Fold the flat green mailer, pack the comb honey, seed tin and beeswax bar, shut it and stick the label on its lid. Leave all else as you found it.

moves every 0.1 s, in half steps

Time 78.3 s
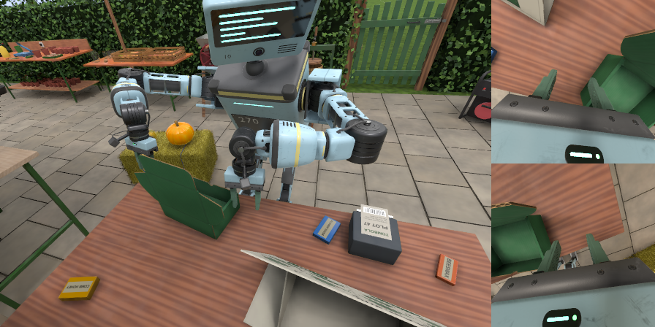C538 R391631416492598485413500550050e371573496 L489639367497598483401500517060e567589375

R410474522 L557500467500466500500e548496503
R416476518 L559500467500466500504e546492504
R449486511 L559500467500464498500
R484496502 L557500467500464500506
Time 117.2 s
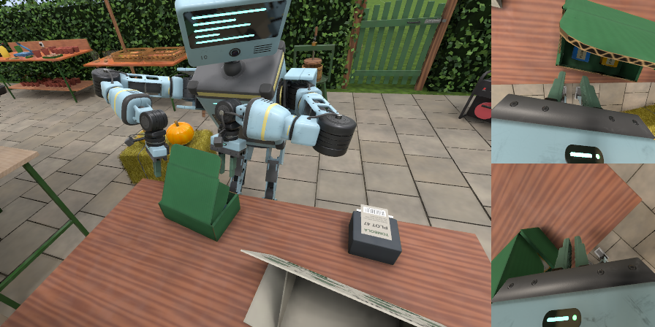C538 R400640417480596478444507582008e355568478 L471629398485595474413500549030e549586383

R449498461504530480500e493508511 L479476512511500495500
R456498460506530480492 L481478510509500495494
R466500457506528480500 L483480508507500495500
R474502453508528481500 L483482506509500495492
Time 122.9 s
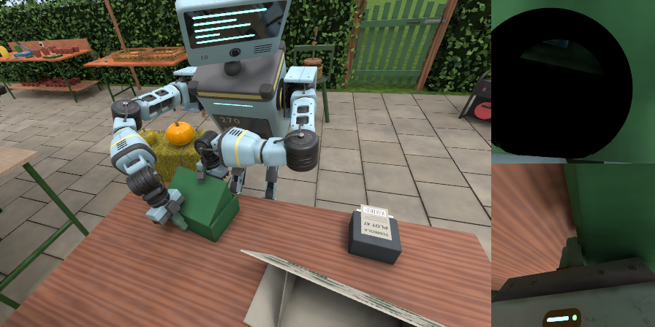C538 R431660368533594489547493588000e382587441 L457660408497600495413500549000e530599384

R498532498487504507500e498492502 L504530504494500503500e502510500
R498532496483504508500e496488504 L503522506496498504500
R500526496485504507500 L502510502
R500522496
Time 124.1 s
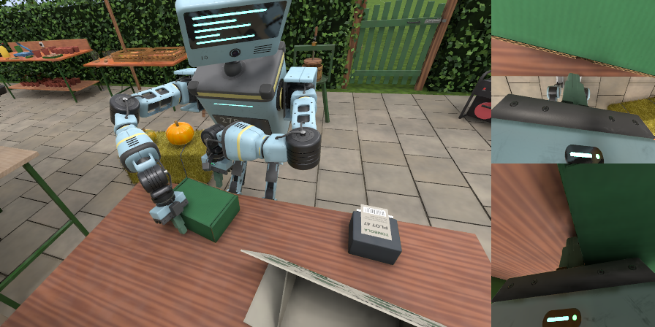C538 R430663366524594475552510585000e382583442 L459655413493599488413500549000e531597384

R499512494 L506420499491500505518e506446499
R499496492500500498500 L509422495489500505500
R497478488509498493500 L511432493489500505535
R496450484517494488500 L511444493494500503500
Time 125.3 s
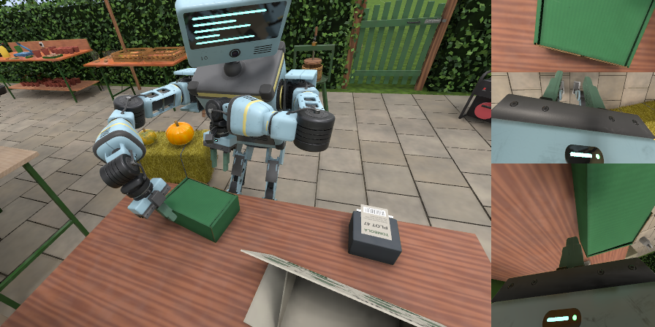C538 R429641363538593499543483589000e388582438 L464633411487597478413500549040e537582384

hold
hold
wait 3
L515478469502514496500
L532454437503528494500
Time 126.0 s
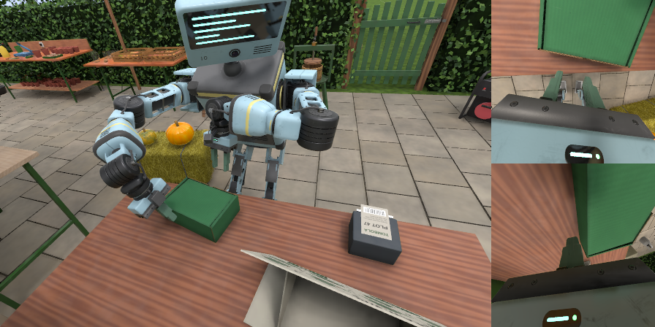C538 R429641363538593499543483589000e388582438 L466629406488597479417501555040e539582383

L546446422503532494500
L551452424503534492500e574484505
L557454429499534492500e571482511
L563458434497534494500
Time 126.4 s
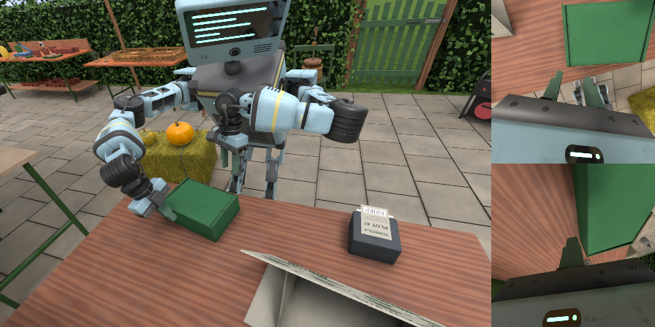C538 R429641363538593499543484589000e389582438 L477619390489598483433505574040e556578385

L570466442495534493500
L578468445490536495500
L585476454488534497500
L592482460484532497500
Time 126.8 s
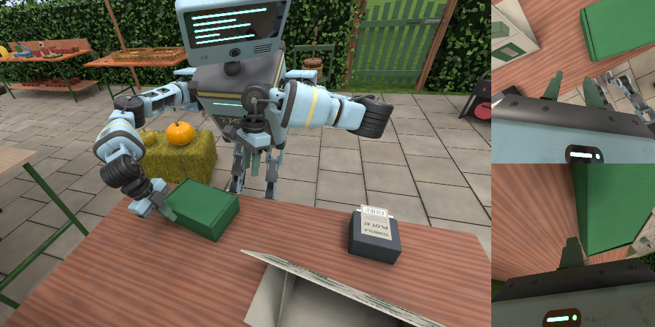C538 R429641363538593499543483589000e388582438 L495612379487597480454512588040e574579389

L593488471482532498500e600508546
L597494477482530500500
L598500485480528502500
L599504489480528504500
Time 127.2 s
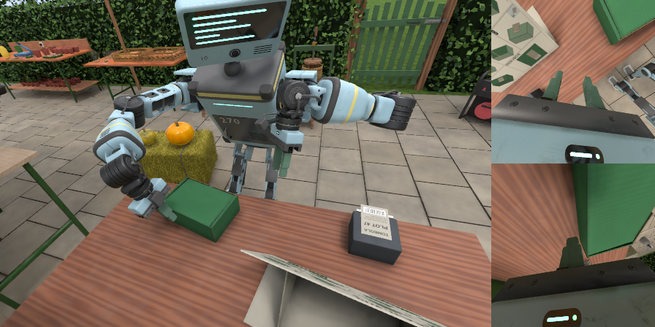C538 R429641363538593499543483589000e388582438 L516612375480593470475525593040e597583401

L597508493480526504500
L597510497478524504500
L598512501475524506500
L600514503477524506494
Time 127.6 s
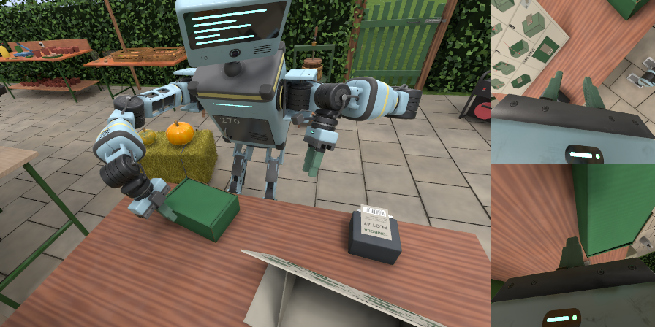C538 R429641363538593499543483589000e388582438 L538614375470586459491540591038e618589425

L598514505477522506500
L596514505477522506496e543518645
L598516503477522506500e527526639
L598516503475522506500e512528628
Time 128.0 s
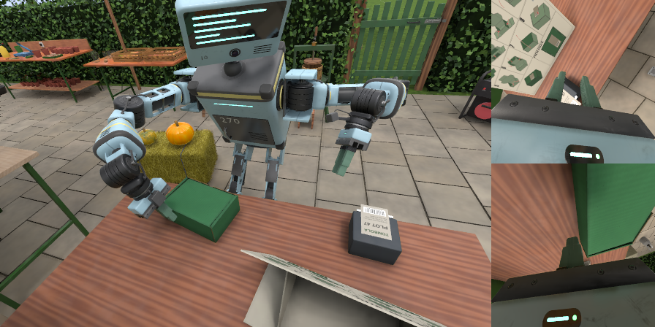C538 R429641363538593499543483589000e388582438 L559618376458577451504555584030e628593457

L598518503476522504500e502530609
L596518503476524502500
L596522503474524500500
L594524501474522498500
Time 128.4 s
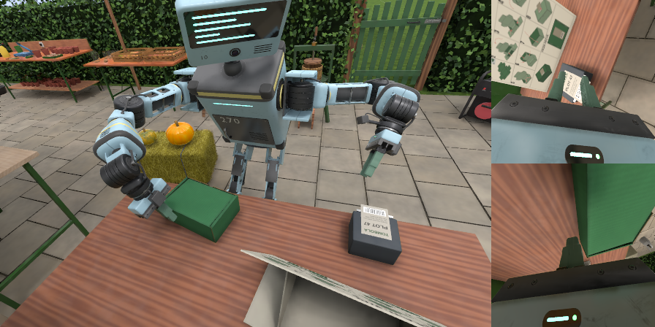C538 R429641363538593499543483589000e389582438 L577621377449568447514568572030e628600478

L587526498472522495500e488544537
L571530495471522491500e488550519
L548542482471518491500
L527550472472514493500
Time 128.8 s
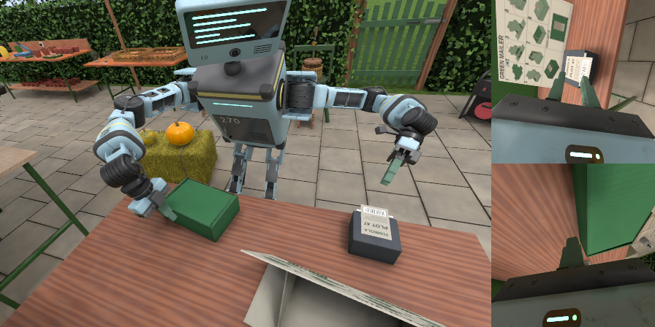C538 R429641363538593499543484589000e388582438 L593630374442557441528581551030e625610483

L510534479482508494500
L503510492
hold
hold
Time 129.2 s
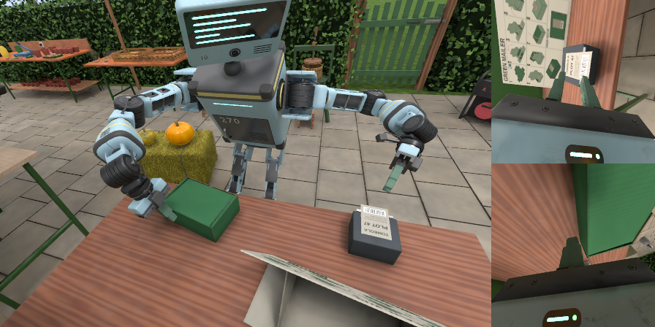C538 R429641363538593499543484589000e389582438 L594633372442555440531583546030e625613482

L502520498489498509500
L502540496480498518500
L504550498476498522500e472566521
L502548498476498522500e472558515
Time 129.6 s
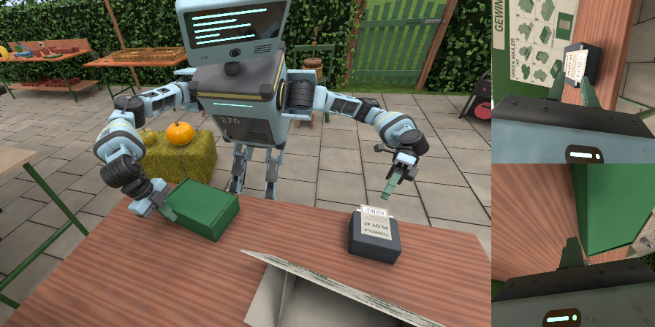C538 R429641363538593499543483589000e389582438 L594641372437537432519592533030e621623485

R500500500 L499538494480498518500e475550508
L495528489485498513500e482538496
L489518485489500507500e491524491
L484508482493500505500e495514487
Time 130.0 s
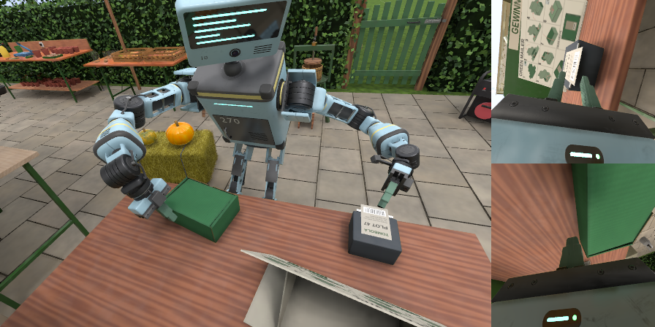C538 R429641363538593499543483589000e389582438 L592647369434524429511597523030e617631485

L482502480496500504500
L484502482496498504500
L491502489
hold
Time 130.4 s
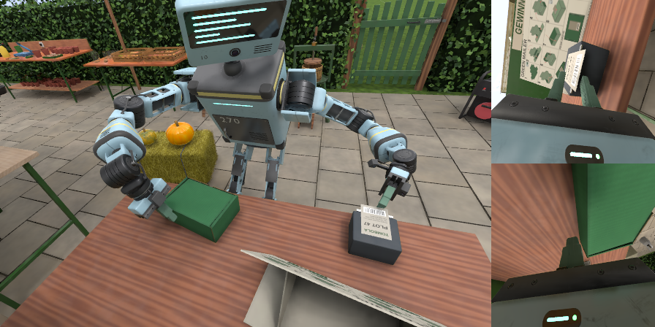C538 R429641363538593499543483589000e389582438 L589647366434521427508597521030e616634483

hold
L500500500500500500470
hold
hold
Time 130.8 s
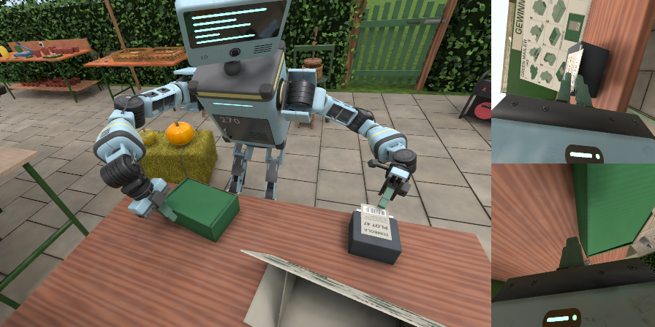C538 R429641363538593499543483589000e389582438 L589647366434521427508597521003e616634483

hold
hold
hold
L498482498
L496462496
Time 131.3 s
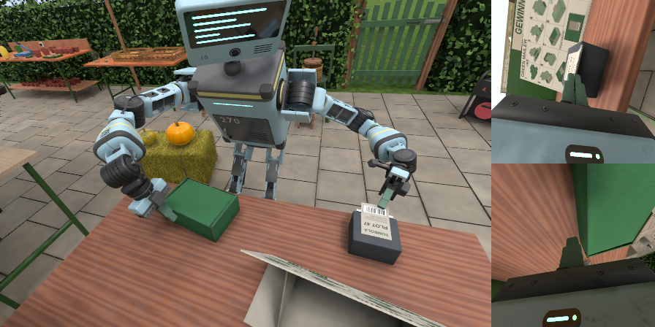C538 R429641363538593499543483589000e389582438 L589646366434521427508597521000e616633482

L497454494
L497456494
L497456494
L498454496500502500500
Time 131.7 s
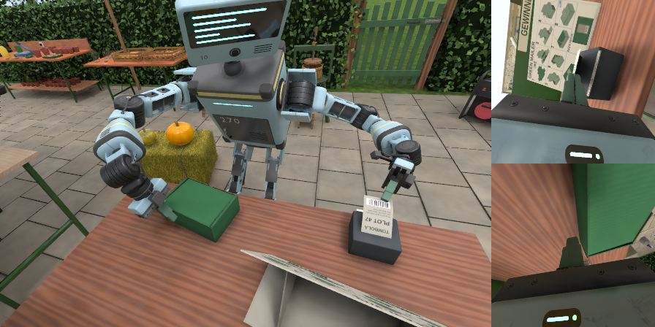C538 R429641363538593499543483589000e389582438 L589636364435521427508597521000e619628481

R498498504498494502500 L493450505504504498500
R495496510498488502500 L488446517510504497500
R490492517496478504500 L477436534519508492500
R488490523493470507500 L461430549525510486500
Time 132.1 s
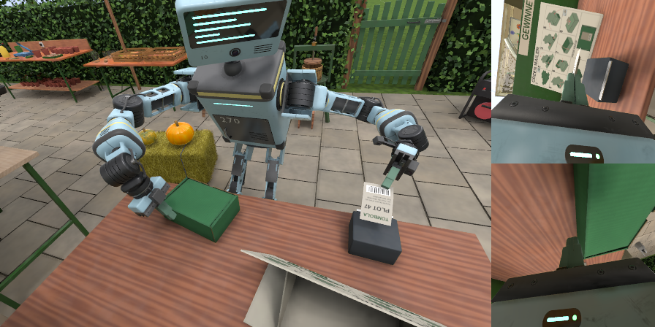C538 R428640365536593500535486593000e387581439 L586624368433529432512595528000e623619482

R488490525493466507500 L440434543526510482500
R488490525493466507500 L423446527524508482500
R488490525495466508500 L409460511520506482500
R488490525495466508500 L402472499514504481500
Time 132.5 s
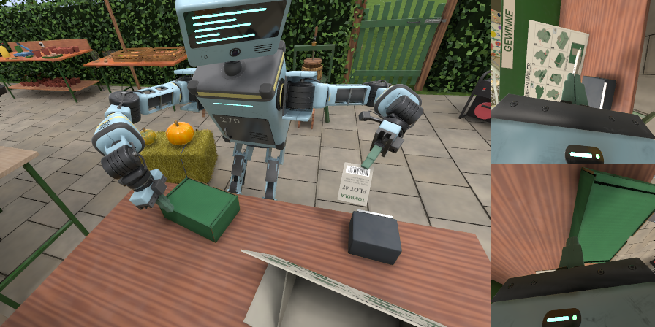C538 R425638371530595504511492599000e384579441 L571612375435549442527586544000e627602479

R488490525493464507500e489482513 L399482488510502483500
R488490525493466507512e487482513 L399490480505500484500
R488490525493466507500e487482513 L400494474503498486500
R488488523493466507540 L400498471501498486500
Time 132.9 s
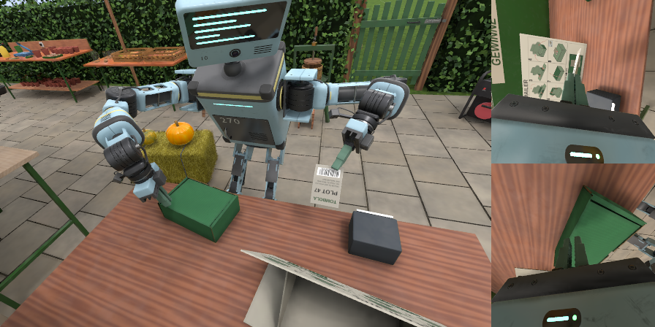C538 R423635376523597506485497599012e381575444 L549609371442560445538579547000e628592459

R488492523495466508500 L401506469499498486500
R488490523495464508500 L401508469499498488500
R488490523493464507500 L398508470497498490500
R490492523493466505500 L400510474497498490500
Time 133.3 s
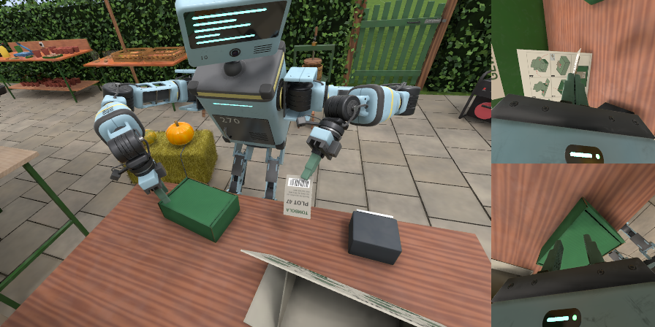C538 R420633381516598507462500593040e378572446 L530610365448565444544576547000e621590431

R490490521493466505500 L399512482497498492500
R490490521493464507500 L396514490494498495500e429500397
R488492521493466507500 L396516498492500501500
R490492521495466508500 L397516506492502503500
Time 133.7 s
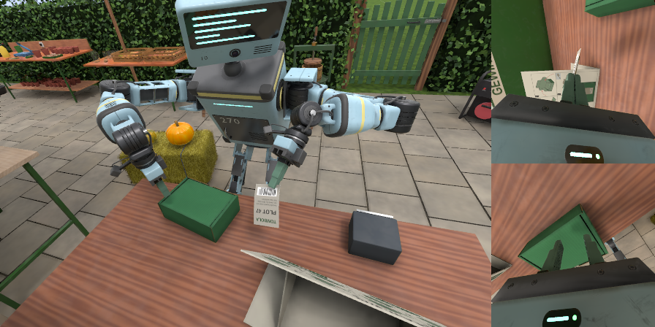C538 R418632386509600505437502577040e375571450 L504613361452564441547576544000e606591408

R490492519495464508500 L398520516493504507500
R490492517493464507500e488484517 L399522523493504509500
R492492517493468507500 L404524533491504513500
R492494517493470507500 L406524541488506517500
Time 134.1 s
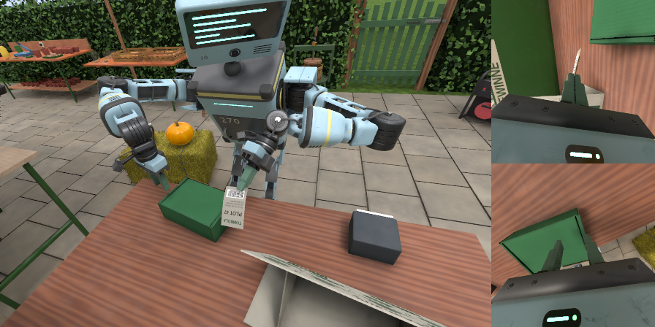C538 R416630389503600502420501561040e373568453 L485617365447559439544581539000e588596395

R495498512498480504500 L409524550488508523500e431544467
L414524558488508525500e430552473
R500500500500500500500 L422524565487508527500e431564481
L423526569487508529500e431576489
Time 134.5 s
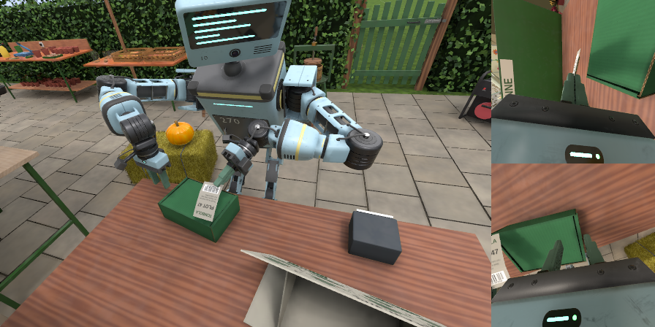C538 R415629391500600500414500551040e371568454 L463623379433541438529591528000e573607389

L425526571487510531500e432584502
L433524570489510531500e437584512
L460514544492506519500
hold
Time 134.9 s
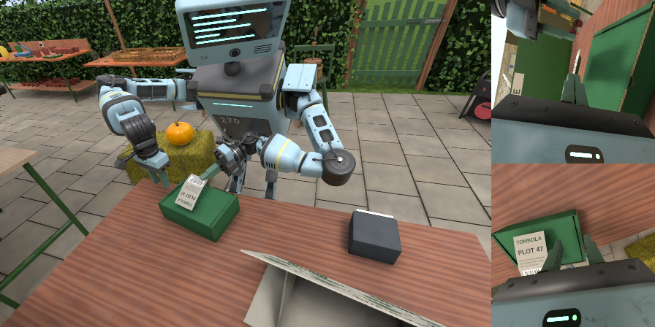C538 R415629391500600500414500551040e371567454 L450628392423523440513597521000e560623390

hold
L502500498500500500500
R502500498
R517502488 L500504500
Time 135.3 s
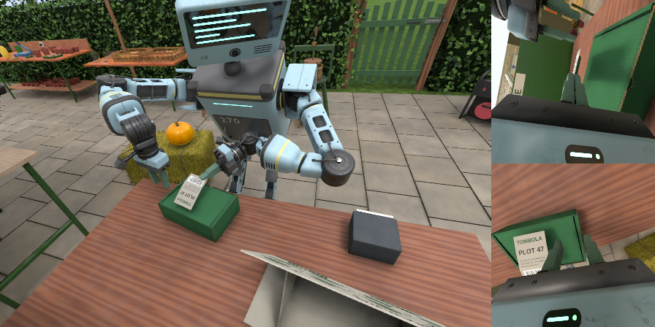C538 R415629391500600500414500551040e372567454 L450628392423521440512597519000e560623390

R536504477 L498508500
R545506472 L500510498
R543506472 L500510498
R543506472 L500510498
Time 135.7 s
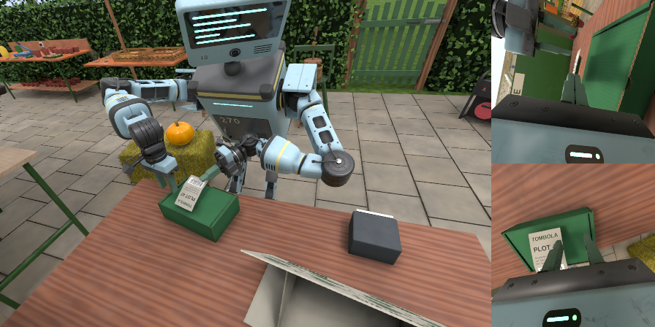C538 R424630386500600500414500551040e379569447 L450630392423521440512597519000e561624390

R543504474 L498510500
R543504474 L498510500
R541506472 L500510500
R543506472e545502474 L500510500
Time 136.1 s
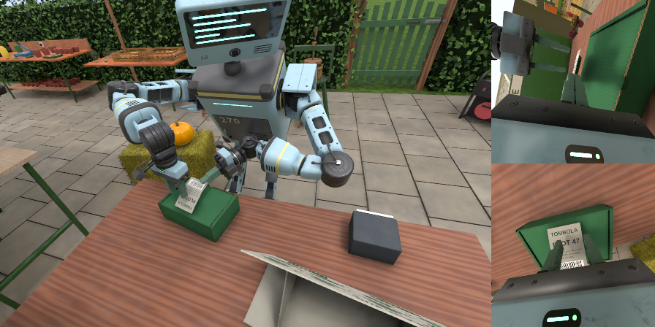C538 R433631380500600500414500551040e387570441 L449632392423521440512597519000e561625391

R543506472 L500510498
R543504472 L500510500
R541506474 L500510500
R539506474 L498510500
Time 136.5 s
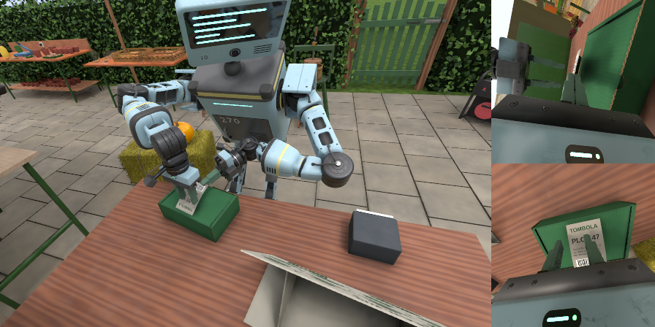C538 R442632374500600500414500551040e398572436 L449634392423521440512597519000e561627392

R530508479 L500512500
R502512498 L502516502
R474518518 L502520504
R460524524 L501522506
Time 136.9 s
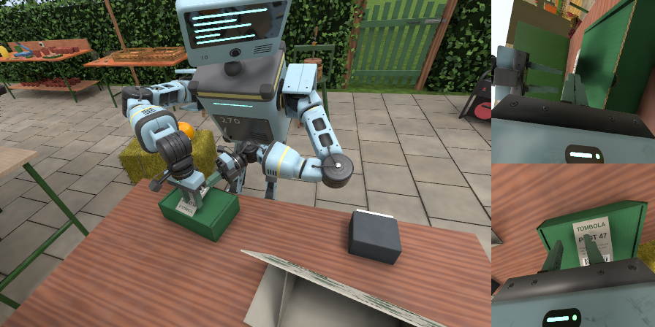C538 R443635373500600500414500551040e399573435 L450637392423521440512597519000e562629393

R462528523 L503522506
R470530519 L504520502e504506502
R479532514 L502518502
R485534511e485510505 L502512502
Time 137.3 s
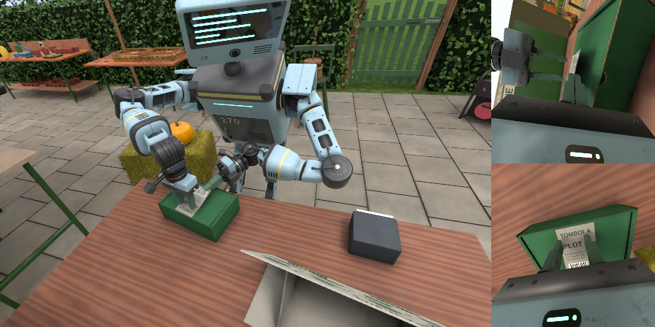C538 R437641377500600500414500551040e391576438 L450641393423521440512597519000e562631394

R489532507e489506505 L502510502
R494526503
R498526502
R500530500
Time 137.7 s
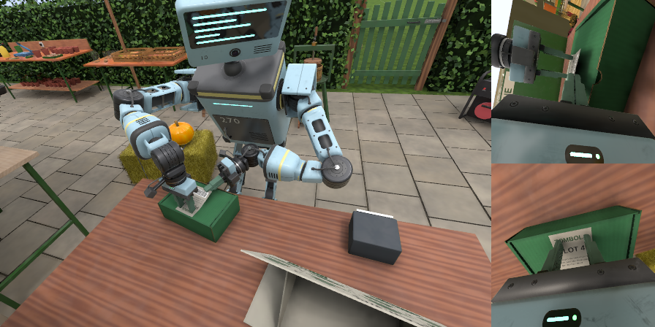C538 R435646378500600499414500551040e390577438 L450643394423521440512597519000e563631394

R498540500
R498542502
hold
hold
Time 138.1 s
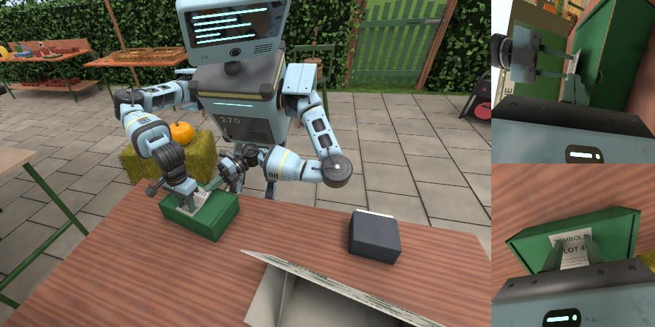C538 R435646378499600498414500551040e390577438 L450643394423521440512597519000e563631394

L500496500500500500512
L500492502500504500500
R498534500 L507490515502516500500
R500526500 L516492522502526500500
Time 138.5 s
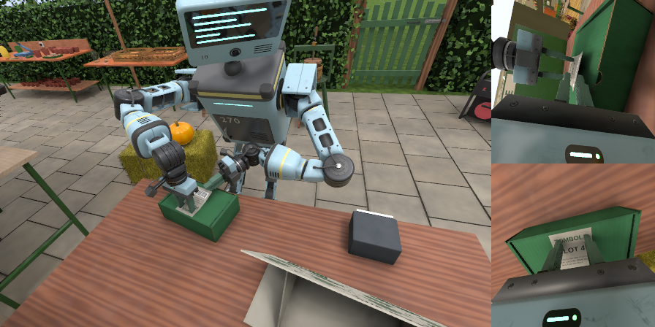C538 R435646378499600498414500551040e390577438 L451642395420521444513597519012e565630394

R500514500 L522494524500532500500
R502502504 L526492521500534502500
R510490521 L540488502500532502500
R522480540 L554484485500528500500
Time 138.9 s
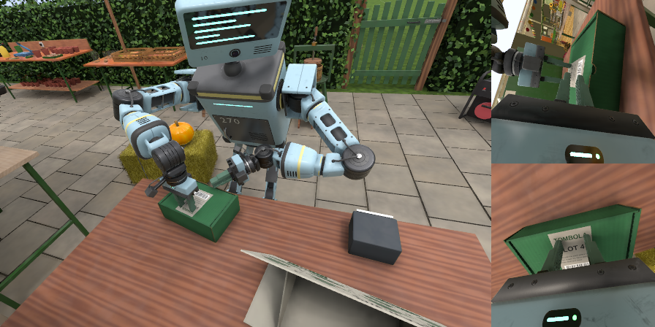C538 R435646378500600500414500551040e389576439 L456640399410521462516597516012e581622396

R523486538 L552482483500524500500
R517506530 L540488486500518500500
R509520515 L527494487500514500500
R504520504 L521494488500510500500
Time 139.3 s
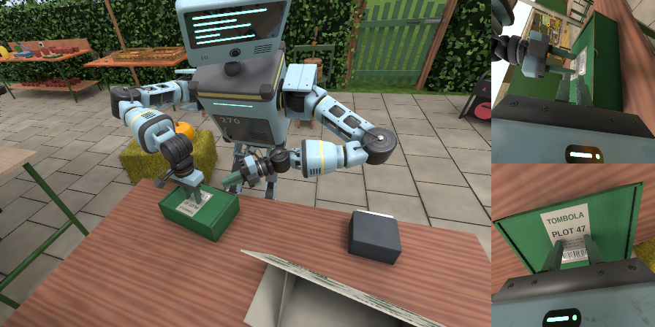C538 R440646386500600500414500551040e387575440 L467637395405521478519597513012e595612402

R502498502 L513496493500506500500
R504478504
R512476521e499478506
R521488538e499478506
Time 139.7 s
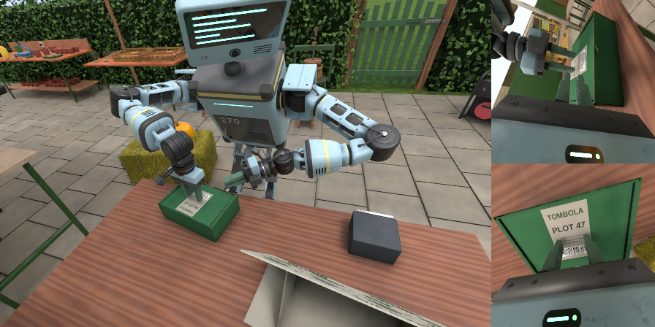C538 R441643388500600500414500551040e387573440 L468637394404521480519597512012e597611403

R521502538
R517514528
R509524515
R503528506
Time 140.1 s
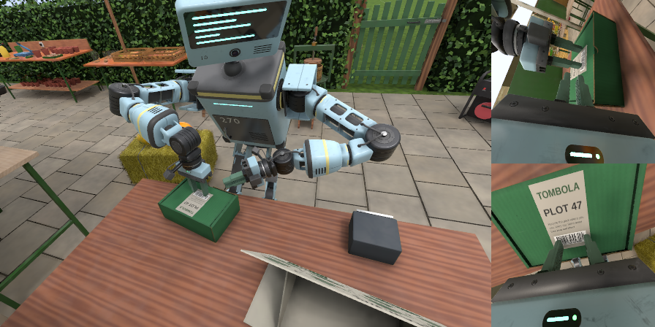C538 R445646394500600500414500551040e386572441 L468637394404521480519597512012e597611403

R502518502
hold
hold
R500484502
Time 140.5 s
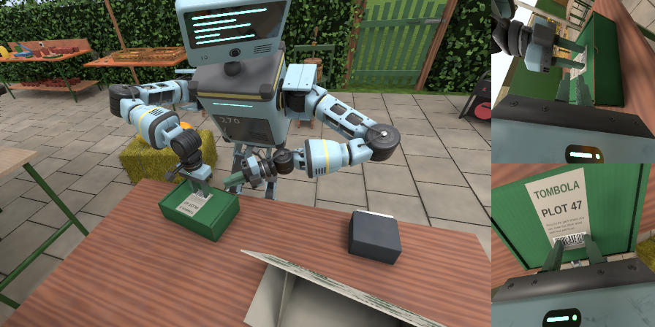C538 R445647394500600499414500551040e386573441 L468637395404521480519597512012e596611403

R498460504 L502500498500500500507
R483444510 L509492495
R464444521 L517486492500500500510
R447446529e456466544 L523480488
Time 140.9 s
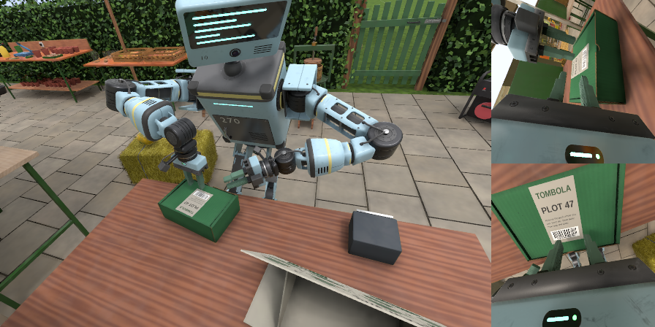C538 R441637397500600500414500551040e382568445 L470635393404521480519597512029e598609404

R438446536 L528476485500500500511
R434448540 L530474483
R436452538 L528476485
R460470524 L517484490
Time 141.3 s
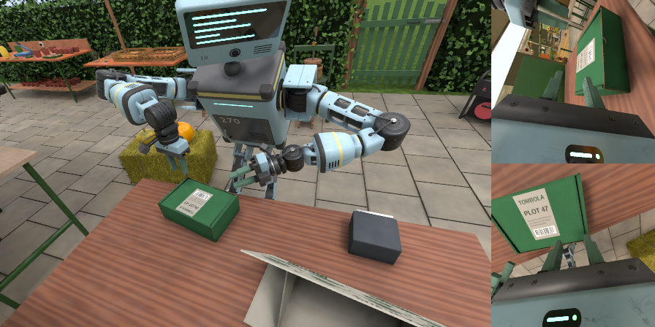C538 R427625405500600499414500551040e371563457 L476630390404521480519597512040e604603408

hold
hold
hold
hold
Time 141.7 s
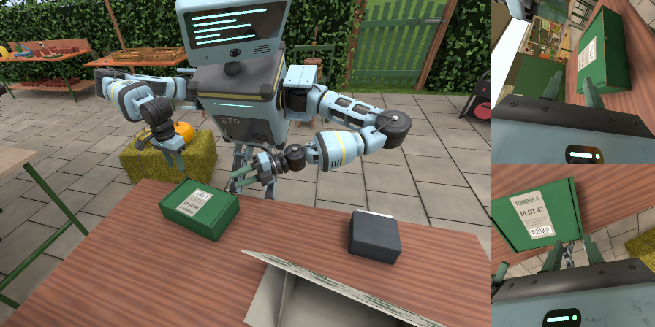C538 R426624406500600500414500551040e370562458 L477629389404521480519597512040e605602408

hold
hold
hold
hold
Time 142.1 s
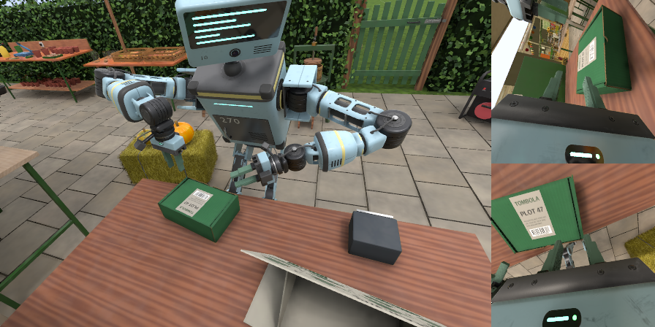C538 R426624406500600500414500551040e370562458 L477629389404521480519597512040e605602408

hold
hold
hold
hold
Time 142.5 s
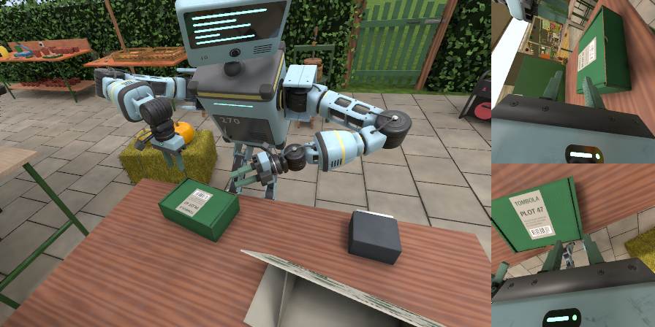C538 R426624406500600500414500551040e370562458 L477629389404521480519597512040e605602408

done
